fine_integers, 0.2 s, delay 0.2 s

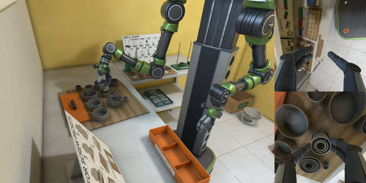R 448 -427 891, 0 -1 -100, -94 -33 0, 44, tips 0 -31 145, 12 31 146, -12 31 146. L 218 183 779, 44 -11 -89, -86 22 -46, 40, tips 0 29 145, 12 -28 147, -12 -28 147. Base. Camera 1026 439 1450, -62 -60 -51, -71 70 4
44764,-42661,89065,25600,-18183,111,4435,0,-3051,14480,1151,3101,14647,-1152,3087,14650,21783,18319,77867,-17158,22176,-5346,3954,0,2869,14538,1152,-2794,14676,-1151,-2795,14676,0,0,0

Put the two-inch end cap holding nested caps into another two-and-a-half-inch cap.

44715,-42650,86572,25600,-18183,113,2935,0,-1106,13934,1152,1342,14140,-1151,1486,14303,21779,18335,77864,-17155,22169,-5368,3936,0,2894,14543,1151,-2763,14685,-1152,-2763,14685,14,-14,-1
